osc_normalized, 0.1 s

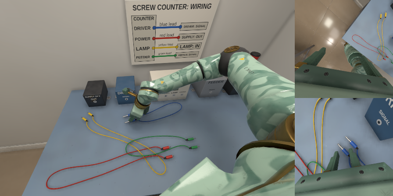R 489 -164 50, 28 31 -91, 73 -68 -1, 31. L 396 325 384, 0 0 -100, 0 -100 0, 110. Base. Head -31 46. Camera 141 -42 559, 59 -36 -72, -52 -85 0

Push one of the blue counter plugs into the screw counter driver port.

[0.005, -0.010, -0.053, 0.000, 0.000, 0.000, 0.43, 0.000, 0.000, 0.000, 0.000, 0.000, 0.000, -1.00, 0.000, 0.000, 0.000, 0.000, 0.000]
